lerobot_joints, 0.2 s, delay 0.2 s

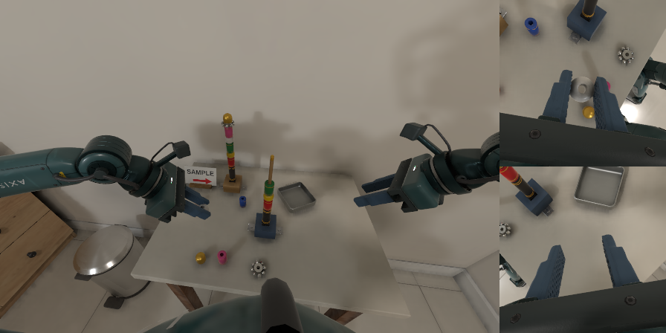R joints 58 74 -51 127 -89 66 -5, 417 -211 197, 34 48 -81, 82 -57 0, 43. L joints 85 73 -89 135 -90 52 -8, 364 148 160, 22 -55 -80, -93 -37 -1, 25. Torso joints 313. Base. Camera 113 10 510, 76 9 -65, 12 -99 0
{"right_j1.pos": 57.8, "right_j2.pos": 74.0, "right_j3.pos": -50.5, "right_j4.pos": 127.1, "right_j5.pos": -88.8, "right_j6.pos": 65.7, "right_j7.pos": -5.5, "right_grip.pos": 39, "left_j1.pos": 85.1, "left_j2.pos": 72.6, "left_j3.pos": -89.3, "left_j4.pos": 135.0, "left_j5.pos": -89.7, "left_j6.pos": 51.9, "left_j7.pos": -7.8, "left_grip.pos": 23, "t1.pos": 312.9, "forward.pos": 0.0, "left.pos": 0.0, "turn_left.pos": 0.0}

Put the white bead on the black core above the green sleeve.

{"right_j1.pos": 57.8, "right_j2.pos": 74.0, "right_j3.pos": -50.5, "right_j4.pos": 127.1, "right_j5.pos": -88.8, "right_j6.pos": 65.7, "right_j7.pos": -5.5, "right_grip.pos": 39, "left_j1.pos": 93.9, "left_j2.pos": 58.7, "left_j3.pos": -82.6, "left_j4.pos": 131.3, "left_j5.pos": -87.5, "left_j6.pos": 60.3, "left_j7.pos": 10.4, "left_grip.pos": 0, "t1.pos": 313.0, "forward.pos": -0.2, "left.pos": -0.1, "turn_left.pos": 0.0}
